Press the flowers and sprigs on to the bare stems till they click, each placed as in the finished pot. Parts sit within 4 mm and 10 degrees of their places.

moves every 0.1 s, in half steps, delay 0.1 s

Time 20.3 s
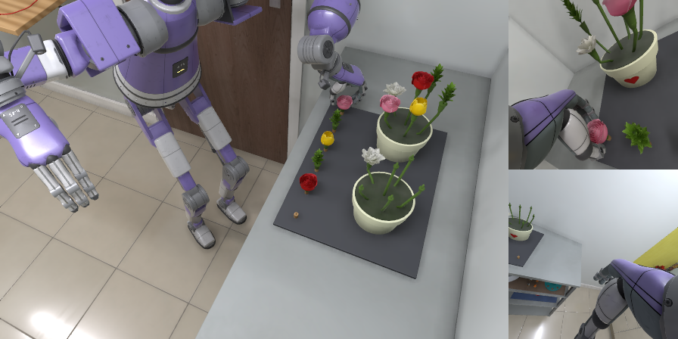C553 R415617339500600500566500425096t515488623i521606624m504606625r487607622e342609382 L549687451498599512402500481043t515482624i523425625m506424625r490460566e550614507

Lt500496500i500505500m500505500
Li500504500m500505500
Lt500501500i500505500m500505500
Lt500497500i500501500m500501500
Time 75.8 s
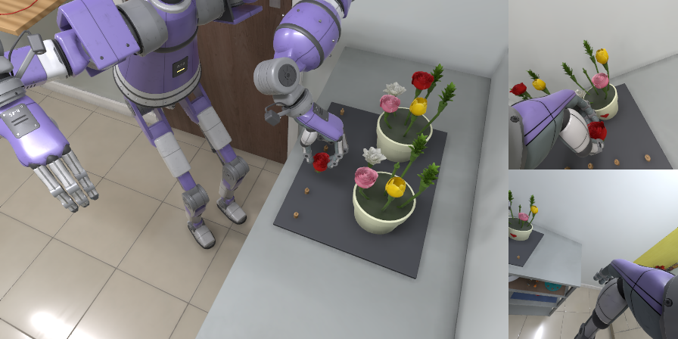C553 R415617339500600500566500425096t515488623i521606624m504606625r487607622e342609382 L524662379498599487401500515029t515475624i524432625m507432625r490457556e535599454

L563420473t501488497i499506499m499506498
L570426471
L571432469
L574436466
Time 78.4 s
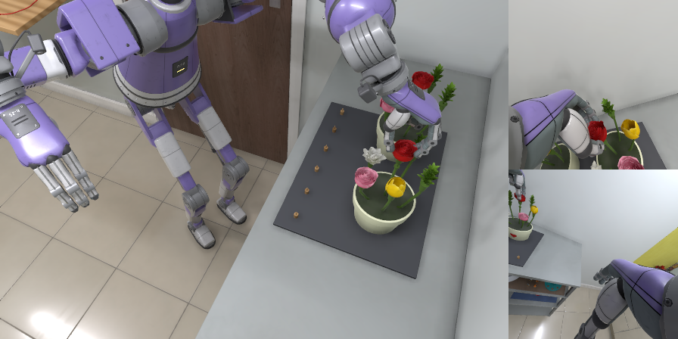C553 R415617339500600500566500425096t515488623i521606624m504606625r487607622e342609382 L559637364498599488401500515033t515478624i524430626m506431625r490457555e531596450

L502512501
L502510501
hold
hold
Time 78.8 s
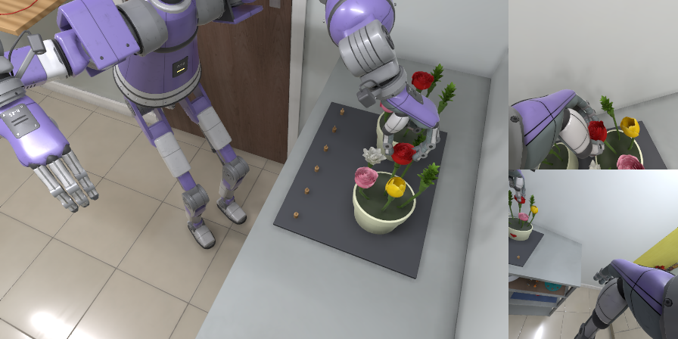C553 R415617339500600500566500425096t515488623i521606624m504606625r487607622e342609382 L559640364498599487401500515033t515478624i524430626m506431625r490457555e531597450

hold
L500504500t502480495i499510497m500508497r500500501
L500508500t503469490i498515496m500514495
L500512500t504463486i497519494m500517493
L501518498t504462486
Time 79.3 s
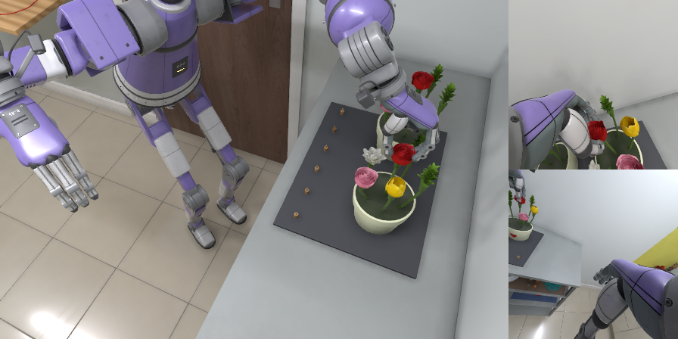C553 R415617339500600500566500425096t515488623i521606624m504606625r487607622e342609382 L559640364498599487401500515032t515477624i524431625m506431625r490457556e531597450

L501524498i497519494
L501526498
L503528500
hold
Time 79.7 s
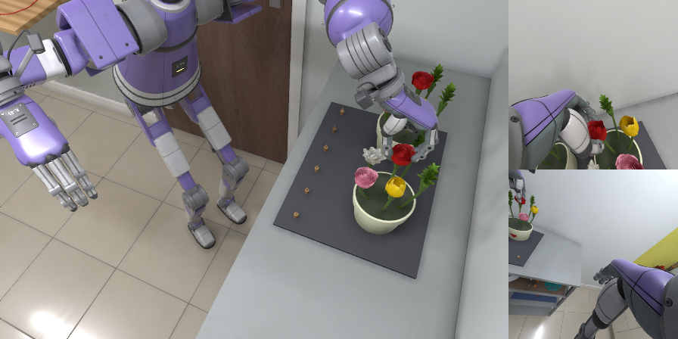C553 R415617339500600500566500425096t515488623i521606624m504606625r487607622e342609382 L558641364499599486401501515031t515477624i524431625m506432624r490457556e532598450

hold
L503516500
L501506498
L501500498
L503496500
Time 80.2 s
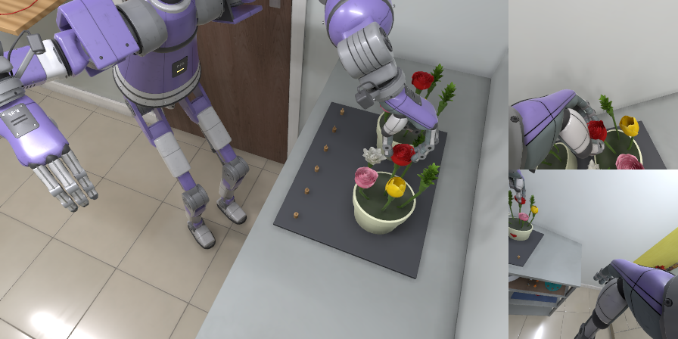C553 R415617339500600500566500425096t515488623i521606624m504606625r487607622e342610382 L558641364498599487401500515031t515477624i524431625m506432624r490457556e532598450

L503496500
hold
L500496500
hold
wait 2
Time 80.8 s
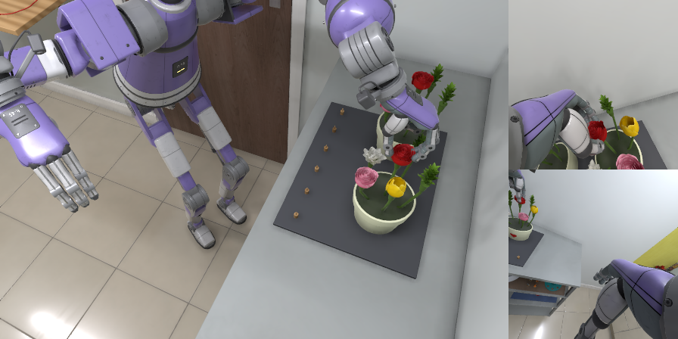C553 R415617339500600500566500425096t515488623i521606624m504606625r487607622e342609382 L559640364498599488401500515032t515478624i524431625m506431625r490457556e531597450

L500498500t502480495i499509498m500509497
Lt500501500i500501500m500501500
Li500499500m500499500
L500496500t500501500i500498500m500498500
L500484500t500500499i500498500m500498500
L499470502t500501500i500497500m500497500
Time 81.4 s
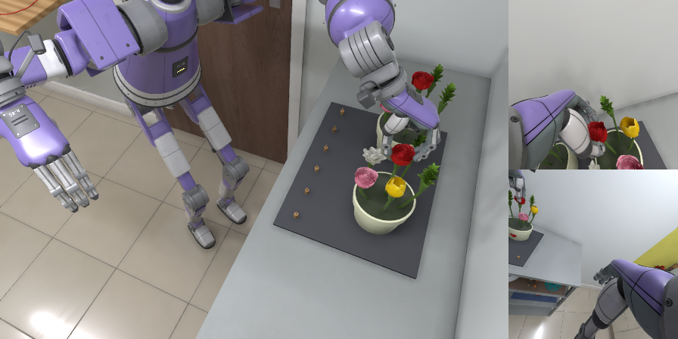C553 R415617339500600500566500425096t515488623i521606624m504606625r487607622e342609382 L559640364498599487401500515037t515481625i524429625m505429625r490457556e531597450

L493454508t500507500i500492500m500492500r500502503
L484446518t500505500i499494500m501494500r500502506
L463454540504504498500m501496500r500502507e507462538
L445472561507510498500r500501505e518460555
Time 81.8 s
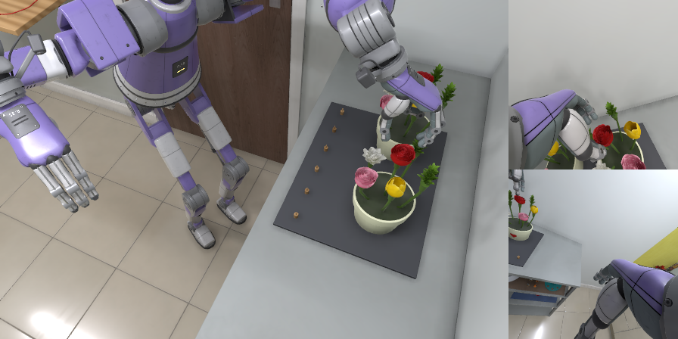C553 R415617339500600500566500425096t515488623i521606624m504606625r487607622e342609382 L556630367498599487401500515049t515486625i524422625m506423625r490459561e530593451

L436488571508512499500t500499500r500501504
L433498575508514499500
L432504573511514499500
L433504572511512499500
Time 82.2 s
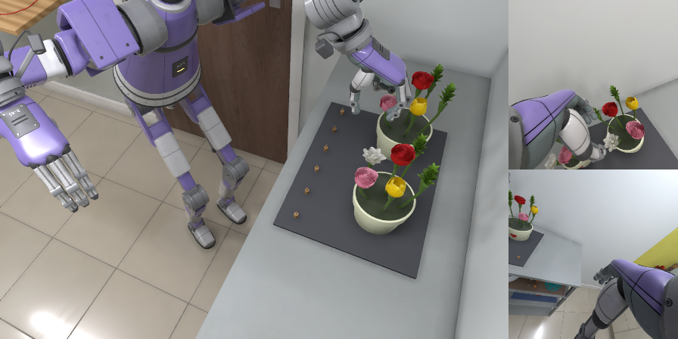C553 R415617339500600500566500425096t515488623i521606624m504606625r487607622e342610382 L543627382499600493403501524048t515485624i523422625m506422625r490460566e535586464

L441504563508510499500
L450504552507510501500
L463504540506508500500
L478502526506506500500
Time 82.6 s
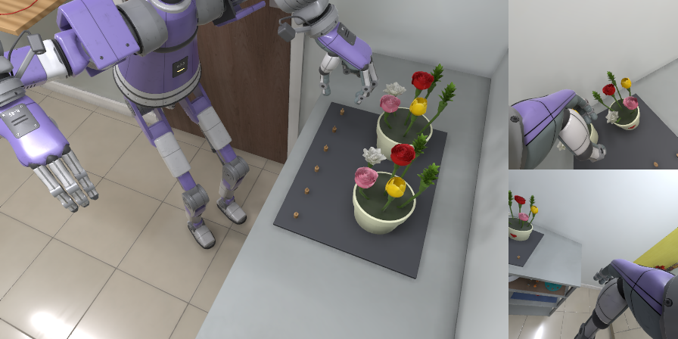C553 R415617339500600500566500425096t515488623i521606624m504606625r487607622e342610382 L531628394500600498405501532048t515485624i523422625m506422625r490460566e537584472

L487502512
hold
hold
L500500500
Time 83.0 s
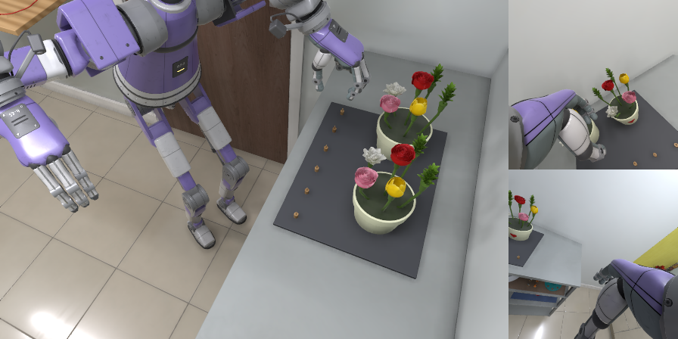C553 R415617339500600500566500425096t515488623i521606624m504606625r487607622e342609382 L529628397500600500406500534048t515485624i523422625m506422625r490460566e537584474

hold
hold
hold
hold
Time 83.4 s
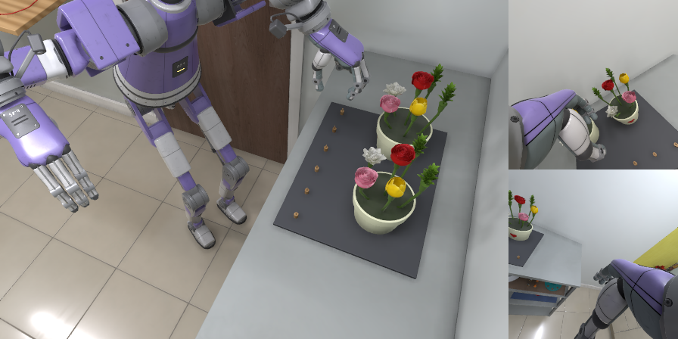C553 R415617339500600500566500425096t515488623i521606624m504606625r487607622e342609382 L529628397500600500406500534048t515485624i523422625m506422625r490460566e537584474

hold
hold
hold
hold
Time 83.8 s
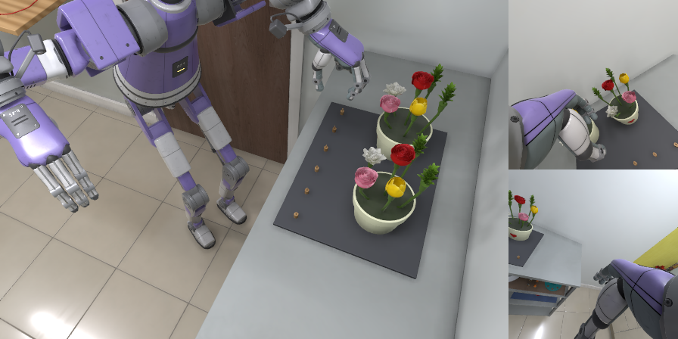C553 R415617339500600500566500425096t515488623i521606624m504606625r487607622e342609382 L529628397500600500406500534048t515485624i523422625m506422625r490460566e537584474

done
